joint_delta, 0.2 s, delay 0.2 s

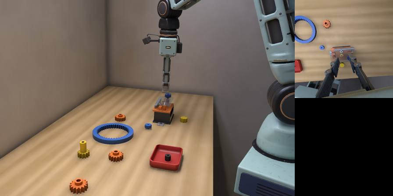R joints -20 15 -35 104 9 64 129, 462 -81 131, 0 0 -100, 53 -85 0, 37. Torso joints 274. Base. Camera -37 765 397, 54 -78 -31, -82 -58 3

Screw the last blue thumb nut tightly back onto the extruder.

R488469594523465496153500
